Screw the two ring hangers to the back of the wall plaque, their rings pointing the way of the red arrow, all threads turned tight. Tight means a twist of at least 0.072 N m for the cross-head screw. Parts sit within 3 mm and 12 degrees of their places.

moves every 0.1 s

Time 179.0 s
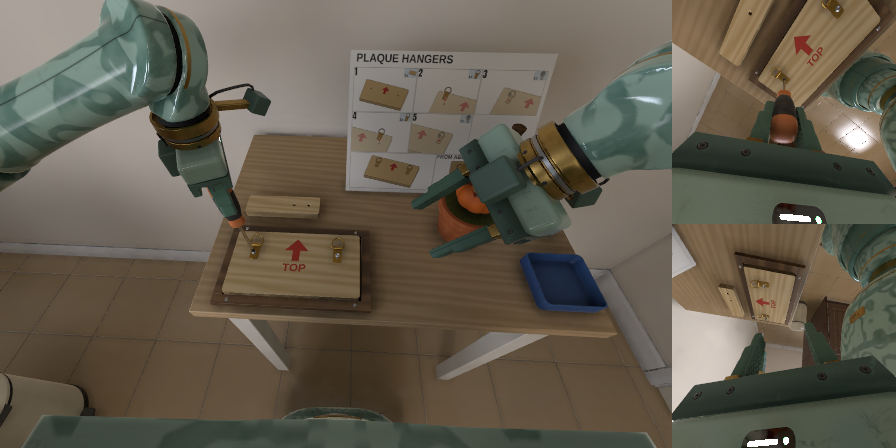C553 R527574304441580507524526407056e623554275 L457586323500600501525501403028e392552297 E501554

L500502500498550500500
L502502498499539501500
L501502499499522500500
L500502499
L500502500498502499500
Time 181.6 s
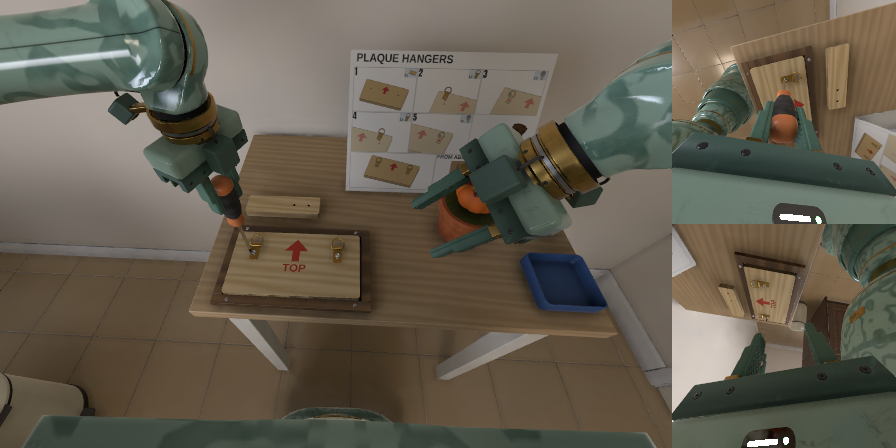C553 R527574304441580507524526407056e623554275 L457584322500600500539500592028e390529295 E501554

L502499500500442500500
L501499500500443499500
L500499501500442499500
L500499501500442499500
L502499501500442500500
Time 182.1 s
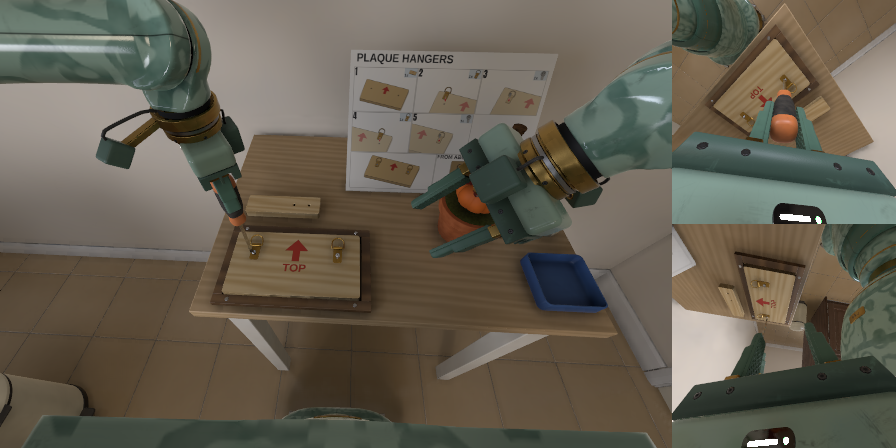C553 R527574304441580507524526407056e623554275 L458584323500600500438500579028e391520295 E501554

L501499501500444500500
L499499501500451499500
L499500501500462499500
L500504500500478500500
L500508499
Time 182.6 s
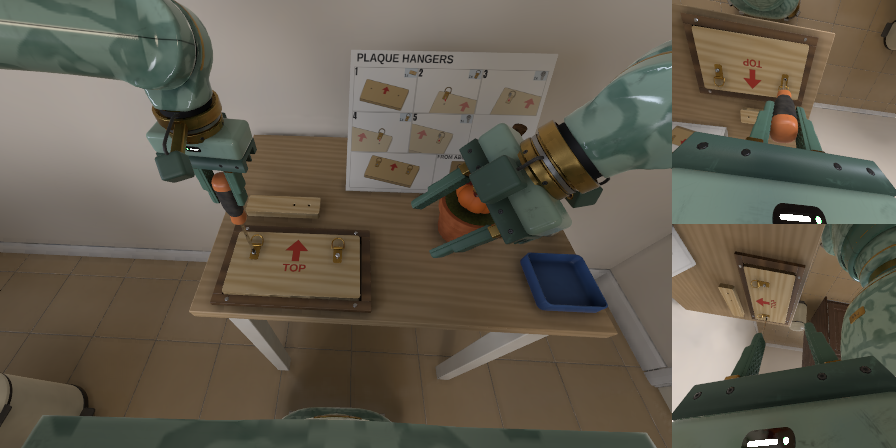C553 R527574304441580507524526407056e623554275 L458585324500600500401500513028e394514294 E501554

L500506499
hold
hold
L500506499500515500500
L500506498500531500500
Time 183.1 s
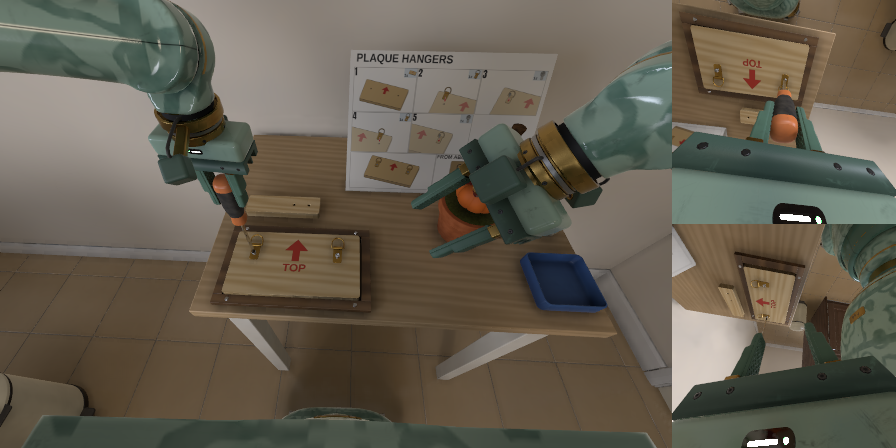C553 R527574304441580507524526407056e623554275 L458585324499600500403499526028e393515295 E501554

L499506498500545500500
L499506499499554500500
L499506498499558500500
L499506498499559500500
L498506498499560500500
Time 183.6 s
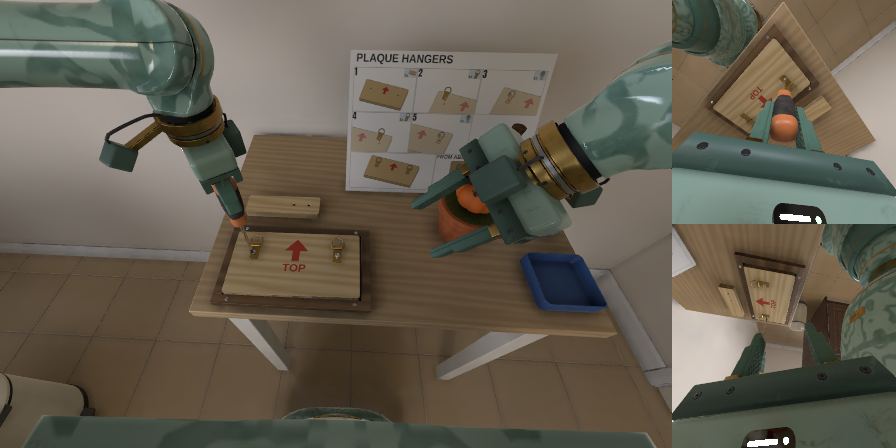C553 R527574304441580507524526407056e622554275 L458585323500600500458499591028e391522295 E501554

L498506498499559500500
L499506498499558501500
L499506498499558501500
L497506499499559500500
L497506498499559500500
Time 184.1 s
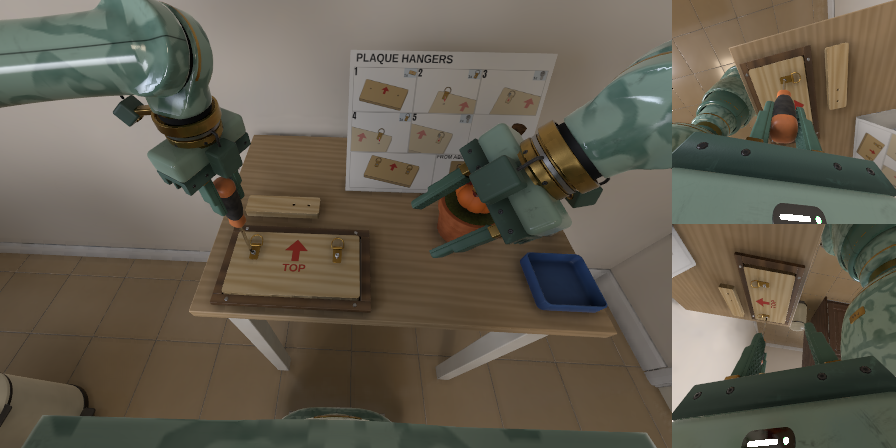C553 R527574304441580507524526407056e622554275 L457585323500600501568500573028e389532296 E501554

L496506499499560500500
L497506499499559501500
L497506500499559501500
L499506500499558502500
L499506500499559502500
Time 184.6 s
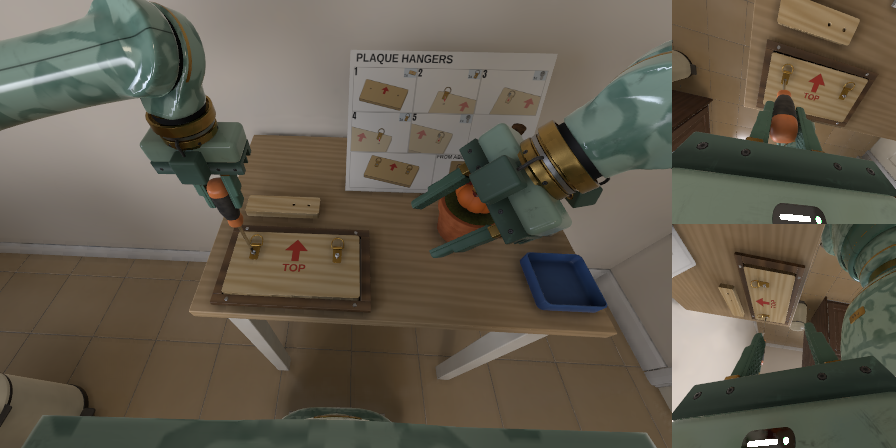C553 R527574304441580507524526407056e623554275 L457585323500600501599500486028e389539296 E501554

L498506500499560501500
L498506501498559501500
L498506502498559501500
L500506500499559502500
L499506500499557501500e507523501
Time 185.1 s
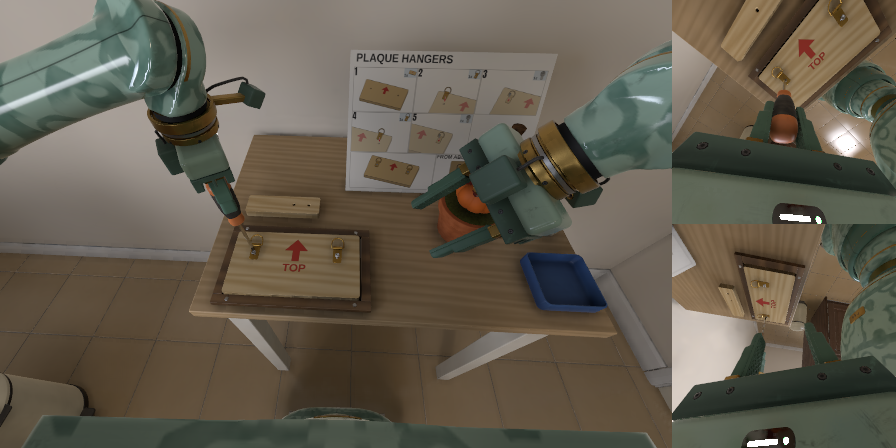C553 R527574304441580507524526407056e622554275 L457585324500600501534501406028e391547297 E501554

L500506500499549501500e507522501
L500505500499539501500
L500501499499523501500
L499498499499506500500
L499497499499487500500
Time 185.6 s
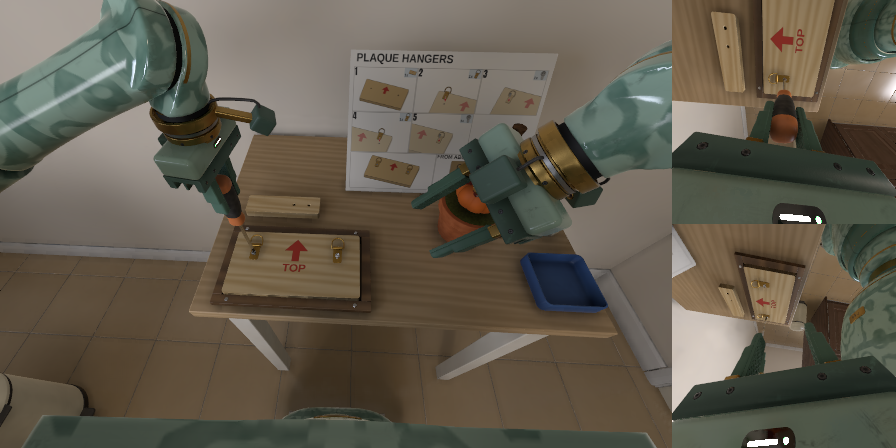C553 R527574304441580507524526406056e623554275 L457585324500600500480500402028e393552297 E501554

L499497499500471500500
L498498500500457499500
L499499498501448499500
L499499497501443499500
L499499499500443499500
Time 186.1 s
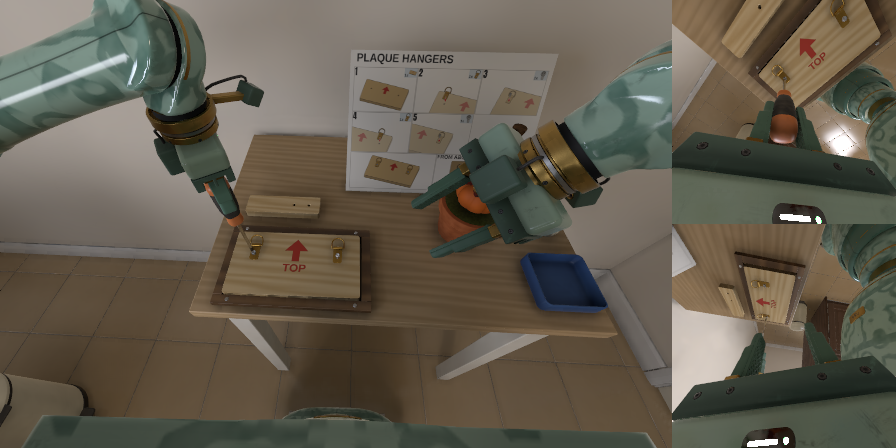C553 R527574304441580507524526407056e623554275 L456585323500600500557500418028e390544296 E501554

L500499498500444499500
L501499499500443500500
L502499498500442500500
L501499498500443499500e500487499
L501499497501443499500
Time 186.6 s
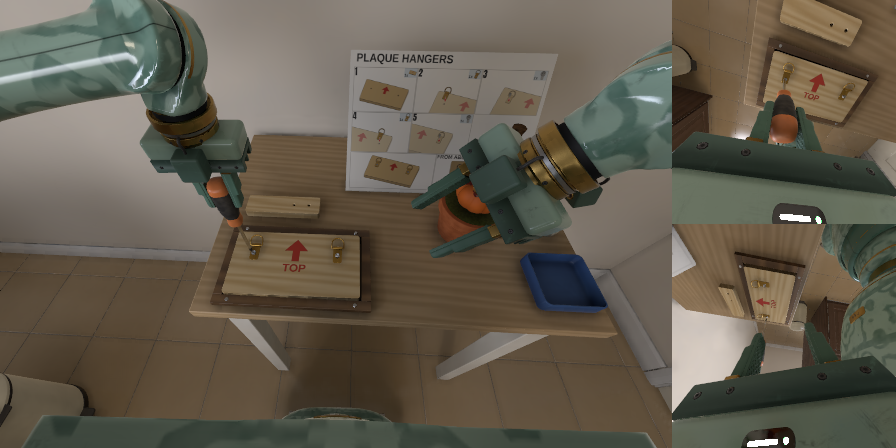C553 R527574304441580507524526407056e623554275 L457585322500600500599500510028e389535296 E501554

L500499499500443499500
L501499499500443499500
L503499500500442500500
L503499500500442500500
L501499500500443499500
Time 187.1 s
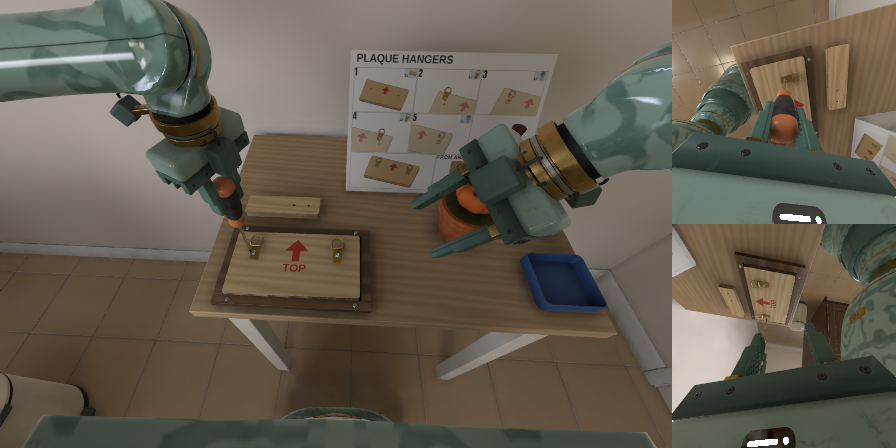C553 R527574304441580507524526407056e623554275 L458585322500600500539500592028e390527295 E501554

L501499500500443499500
L501499500500443499500
L501499501500443499500
L500499501500443499500
L500499501500442499500
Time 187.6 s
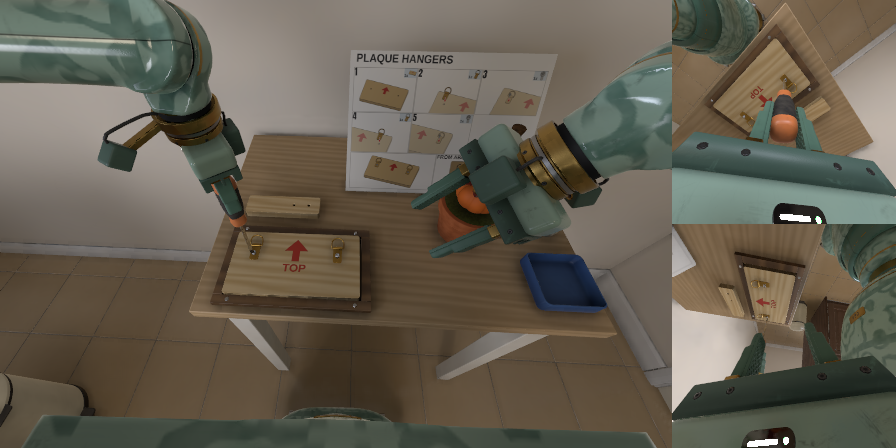C553 R527574304441580507524526407056e623554275 L458585323500600500438500578028e392518294 E501554

L500499501500444499500
L501499501500451500500
L501500501500462500500
L499504500500479499500
L498507500
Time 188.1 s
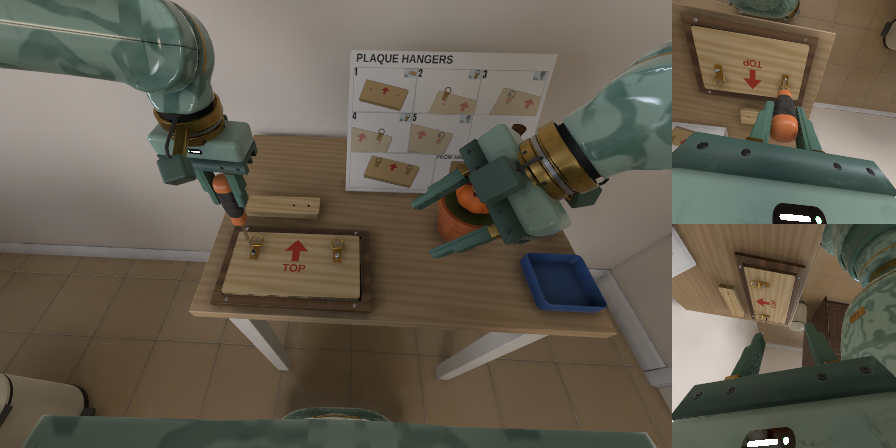C553 R527574304441580507524526407056e622554275 L458586324500600500401500513028e394512294 E501554

hold
L500505500
L500505500
hold
L500505499500503500500
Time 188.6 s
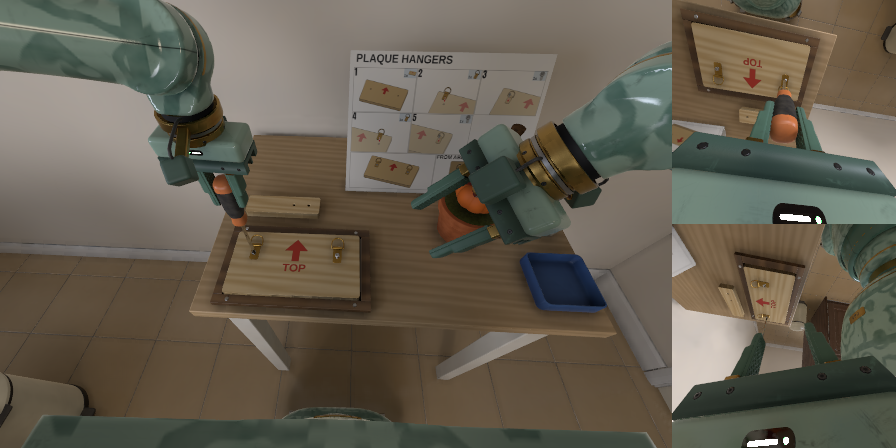C553 R527574304441580507524526407056e622554275 L458586324500600500401500511028e394512294 E501554

L499505499500515500500
L499505499500530500500
L500505498500545501500
L500505498500554501500
L500505498500558501500
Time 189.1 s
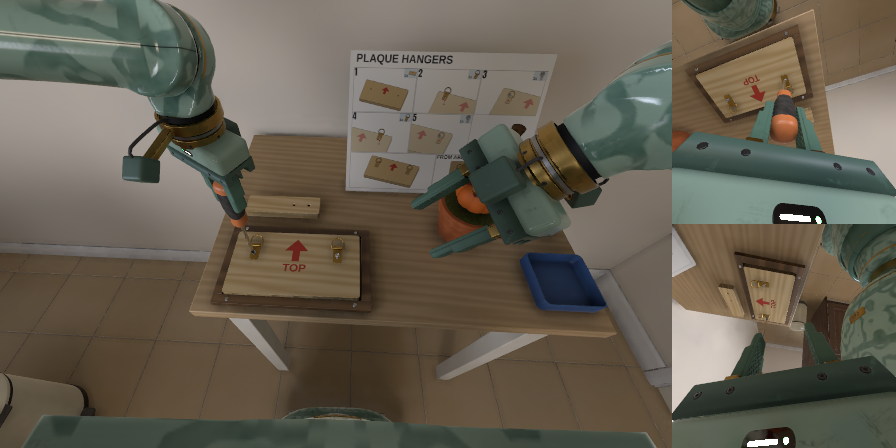C553 R527574304441580507524526407056e623554275 L458586323500600501425499566028e392517295 E501554

L498505499499558500500
L498505499499559500500
L498505498500560500500
L499505498500560501500
L499505498500558501500
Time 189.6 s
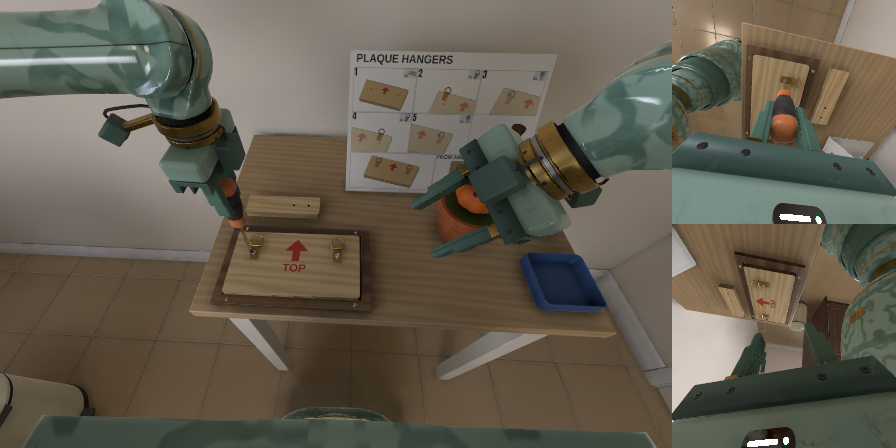C553 R527574304441580507524526407056e623554275 L458586323500600501521499598028e390526296 E501554

L497505499499559500500
L497505499499559500500
L497505499499559500500
L499505500499559501500
L498505500499560501500
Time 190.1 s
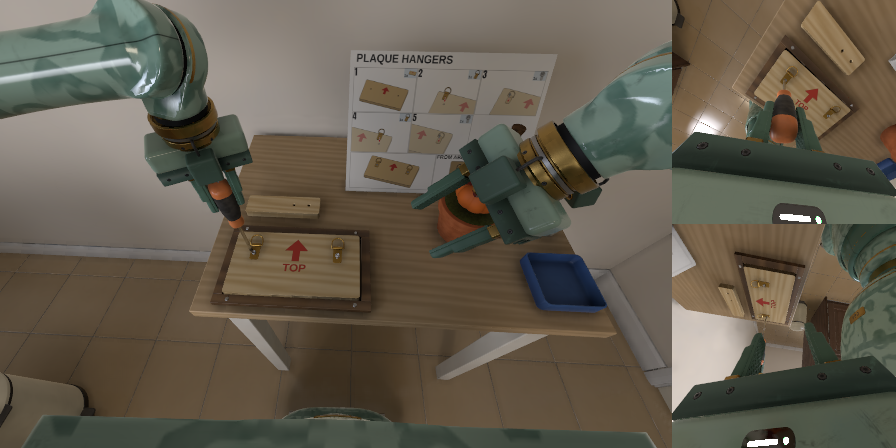C553 R527574304441580507524526407056e623554275 L457586323500600501596500528028e389534296 E501554

L499505500499559501500
L499505500499559501500
L499505500499559501500
L499505500499559501500
L499505500499559501500
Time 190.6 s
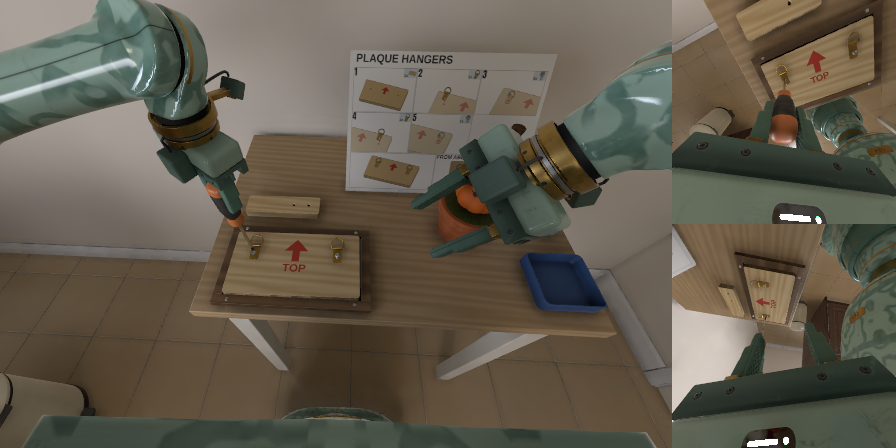C553 R527574304441580507524526407056e622554275 L457586323500600501571501430028e390543296 E501554

L500505501498560501500
L500505501498558501500
L500505499499550501500
L500504499499540501500
L499501499499523500500
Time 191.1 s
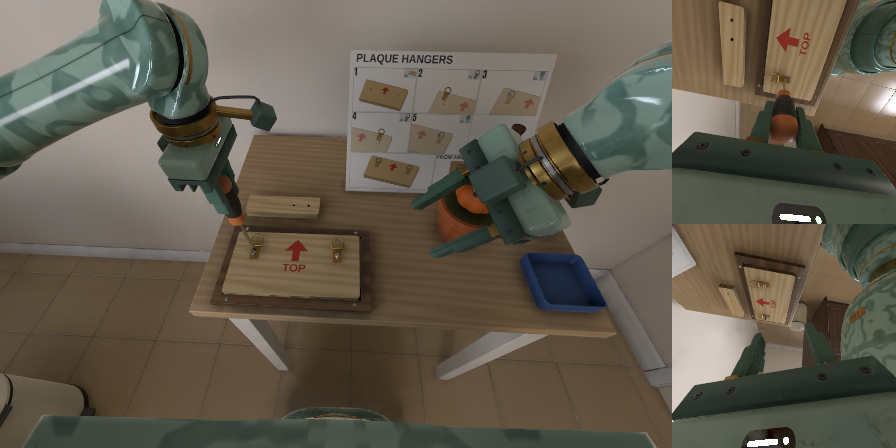C553 R527574304441580507524526407056e623554275 L457586324500600501486501401028e392550297 E501554

L499497500498507500500
L499496499499487500500
L499497499500471500500
L499499499500457500500e496489499
L498499499500447499500
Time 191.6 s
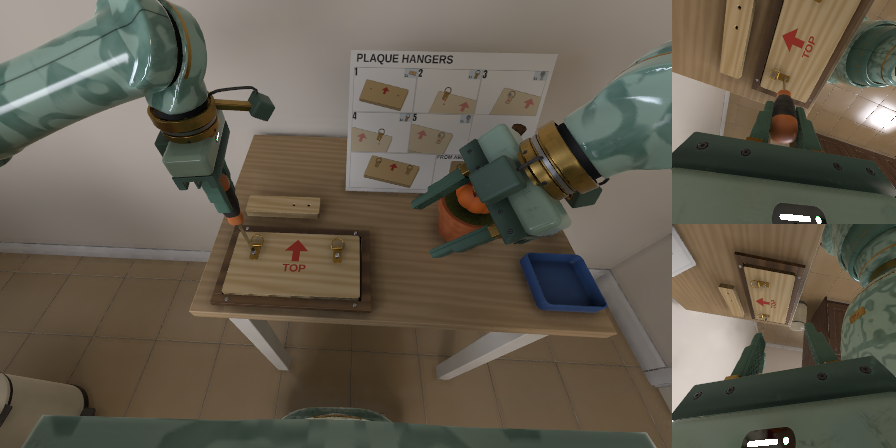C553 R527574304441580507524526407056e623554275 L456585324500600500518500402028e391547297 E501554

L499499497501444499500
L501499497501443500500
L501499498500443500500
L500499499500443499500
L500499499500442499500
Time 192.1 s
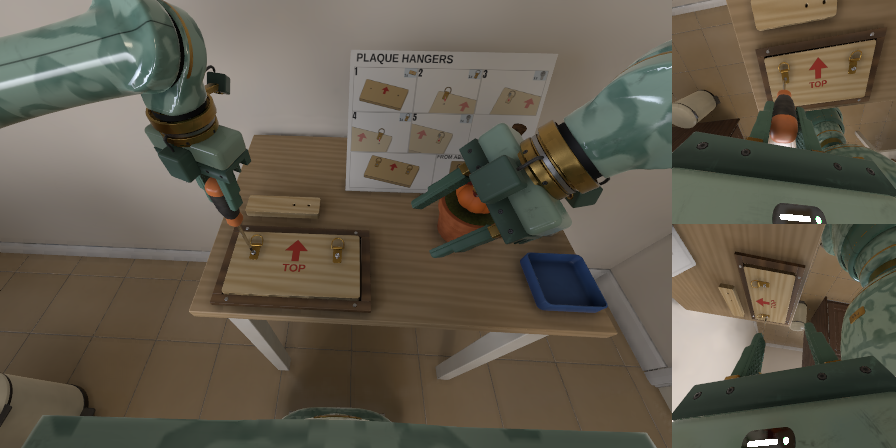C553 R527574304441580507524526407056e622554275 L456585323500600500595500468028e389537296 E501554

L500499498500443499500
L502499499500443500500
L503499499500443500500
L501499499500443499500
L501499499500442499500
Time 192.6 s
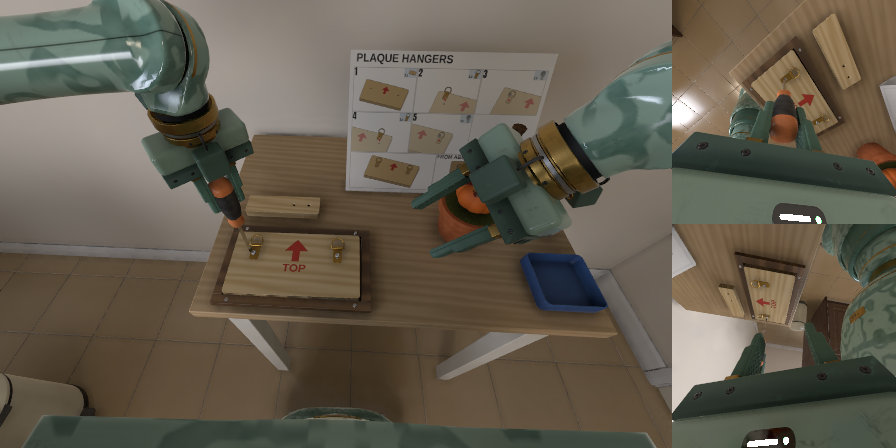C553 R527574304441580507524526407056e622554275 L457585322500600500574500568028e389528295 E501554

L501499499500443499500
L503499500500442500500
L502499500500443500500
L500499500500442499500
L500499501500442499500
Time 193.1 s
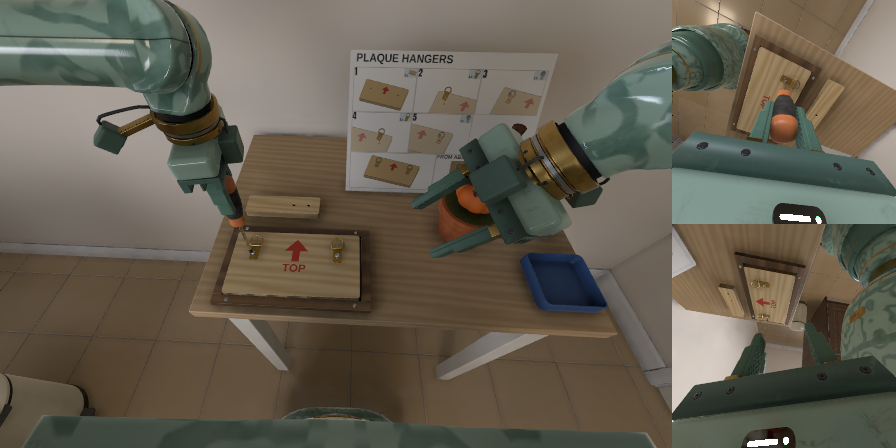C553 R527574304441580507524526407056e622554275 L458585322500600500476500597028e391520294 E501554

L501499501500443499500
L502499502500442500500
L501499501500444500500
L499499501500452499500
L499500501500462499500
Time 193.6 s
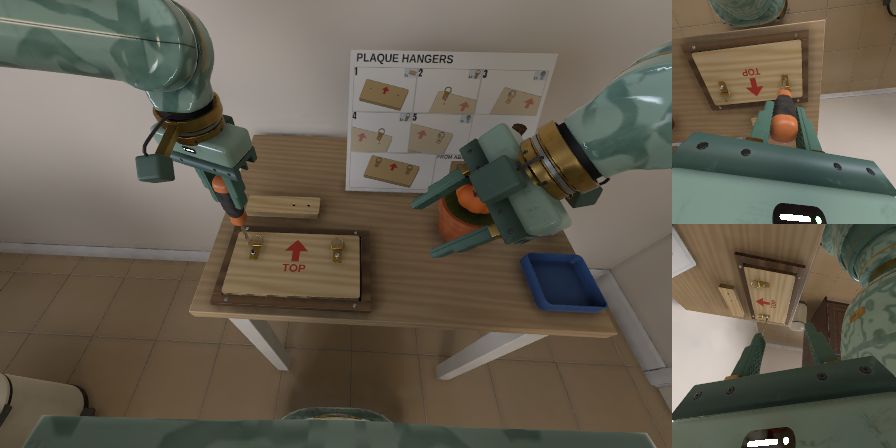C553 R527574304441580507524526407056e622554275 L458585323500600500405500531028e394511293 E501554

L499503500500478499500
L500506499
L500506498
L500504499
hold
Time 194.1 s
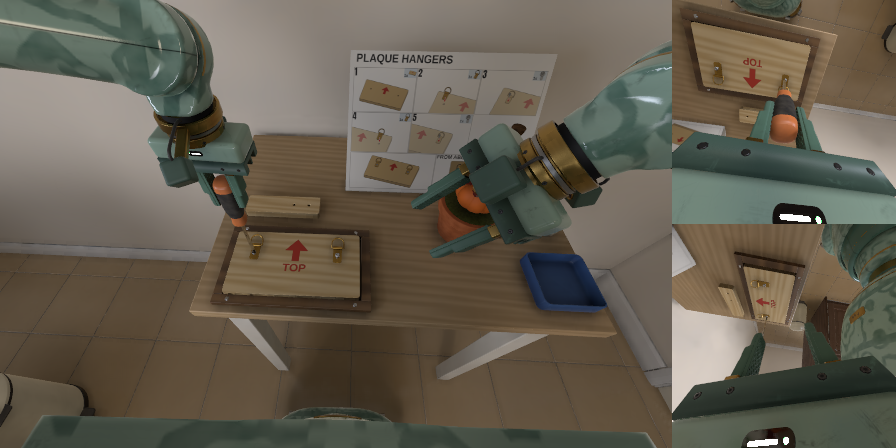C553 R527574304441580507524526407056e623554275 L458586324500600501401500511028e395510294 E501554

hold
L500504498500515500500
L501504498500531501500
L501504499499545501500
L501504498499554501500
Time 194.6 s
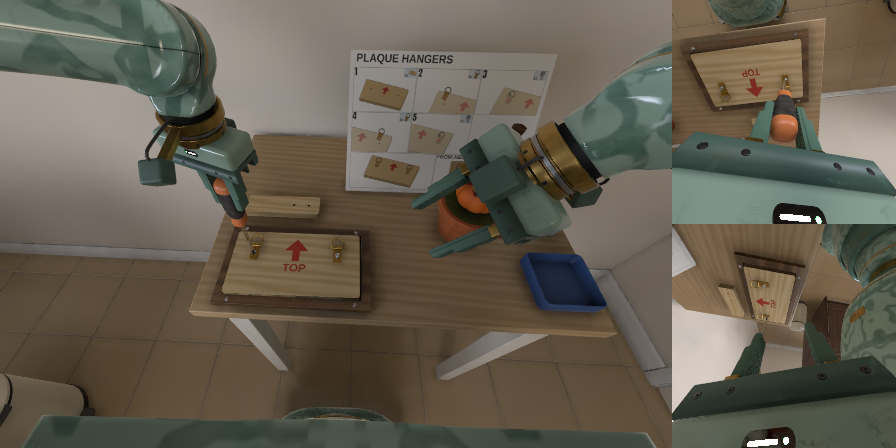C553 R527574304441580507524526407056e623554275 L458586323499600500412499548028e394513294 E501554

L499504498499559500500
L499504498499559500500
L499504498499559500500
L498504497500559500500
L498504498499559500500
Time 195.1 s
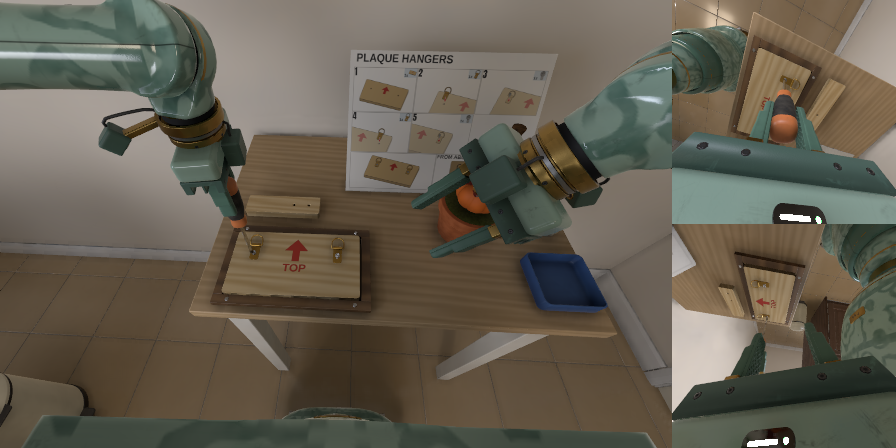C553 R527574304441580507524526407056e622554275 L458586322499600501500499600028e391522295 E501554

L498504499499559500500
L498504499499559500500
L498504499499560500500
L498504499499560500500
L498504500499558500500
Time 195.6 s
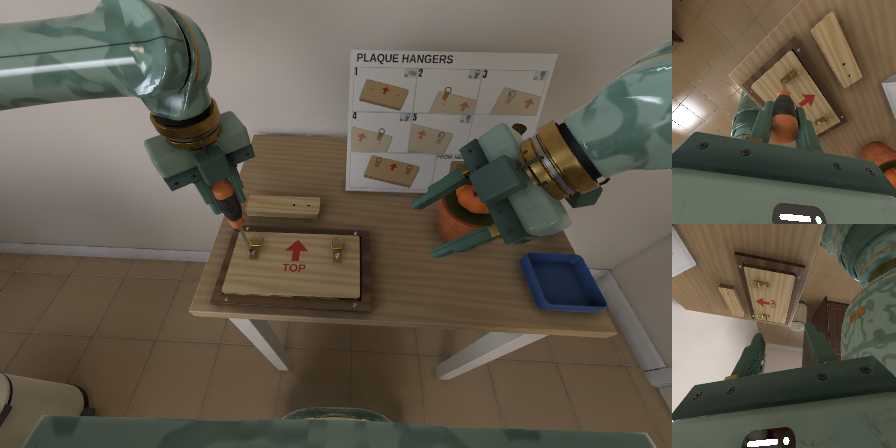C553 R527574304441580507524526407056e623554275 L457586323500600501588500547028e390531296 E501554

L498504500499558500500
L498504500499559500500
L500504500499559501500
L500504500499559501500
L498504500499560500500
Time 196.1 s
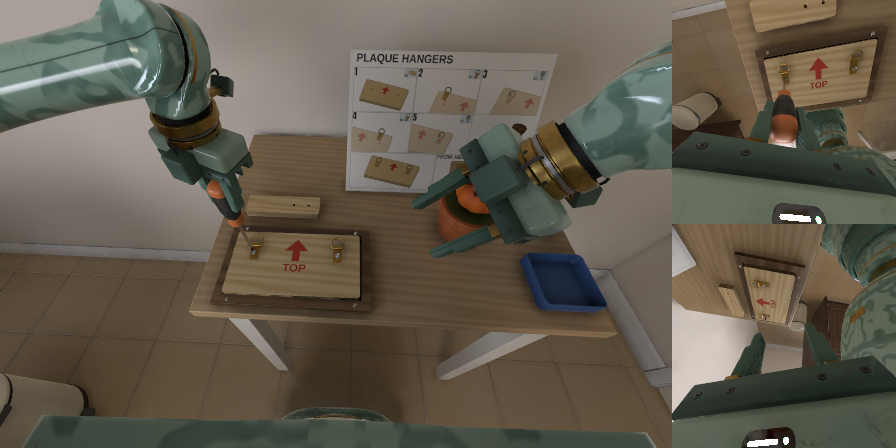C553 R527574304441580507524526407056e622554275 L457586323499600501578501438028e390541296 E501554

L499504500499560500500
L501504500499559501500
L501504501498557501500
L500504501498550500500
L500504499499540500500
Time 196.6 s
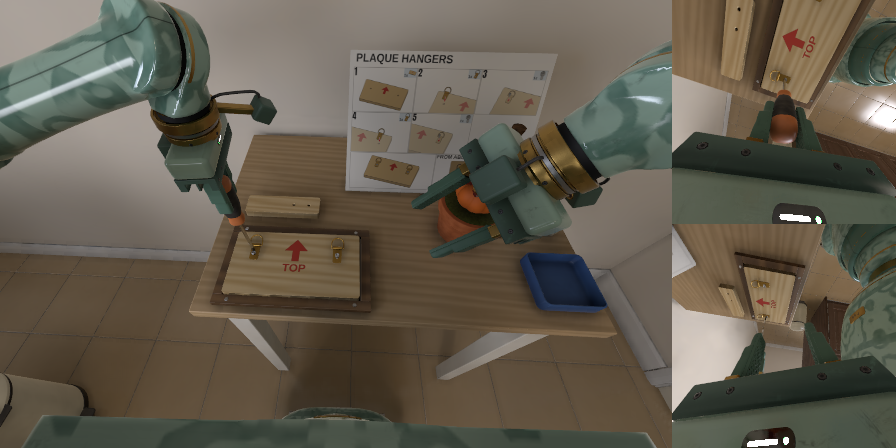C553 R527574304441580507524526407056e622554275 L457586324500600501498501400028e391548297 E501554

L501500499499523500500
L500496498499506500500
L500496500499488500500
L498497499500471499500
L498498499500457499500
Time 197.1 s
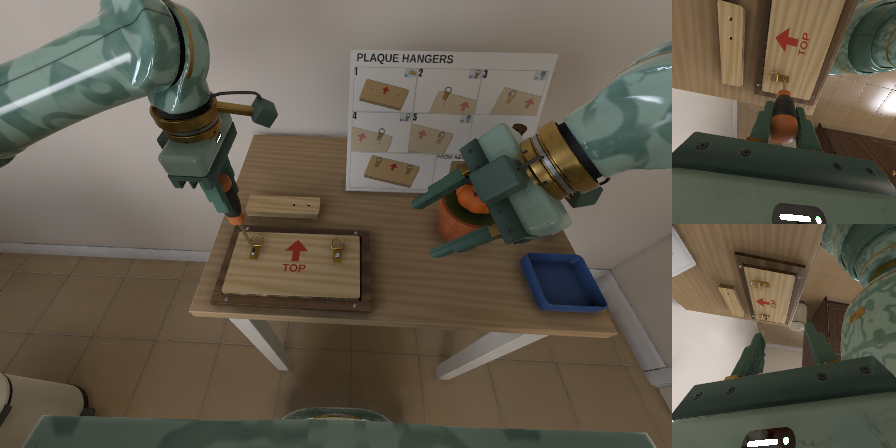C553 R527574304441580507524526407056e623554275 L457585324500600500499500400028e391546297 E501554

L498499498501447499500
L500499499500443500500
L501499498500443500500
L501499499500443500500
L500499497501443499500
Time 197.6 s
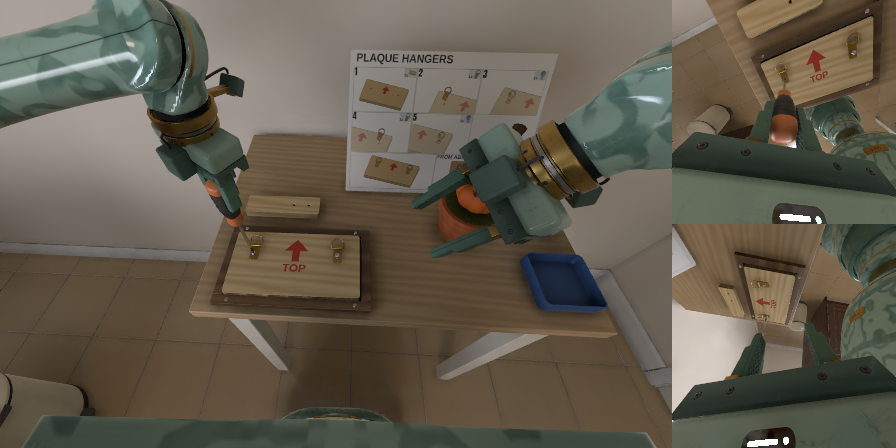C553 R527574304441580507524526407056e623554275 L457585323500600500586500448028e390537296 E501554

L500499497501443499500
L500499498500442499500
L501499498500442499500
L503499499500443500500
L503499499500442500500
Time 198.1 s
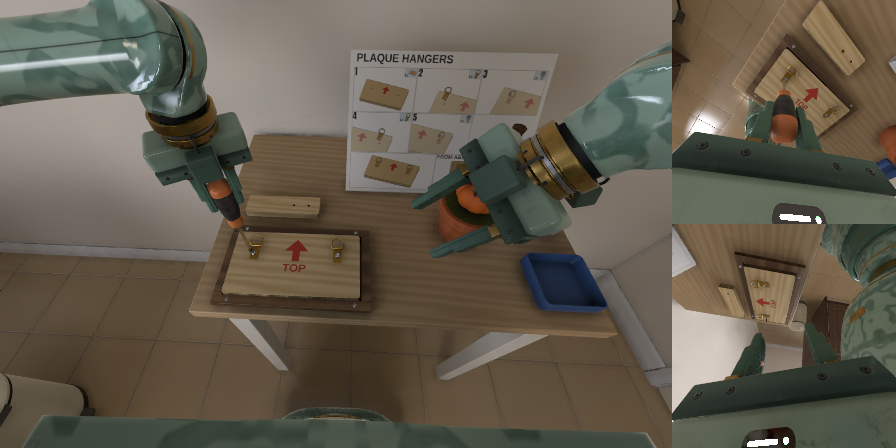C553 R527574304441580507524526407056e623554275 L457585322500600500587500550028e390528295 E501554

L501499500500442499500
L501499500500443499500
L501499500500443499500
L501499500500443499500
L501499500500443499500
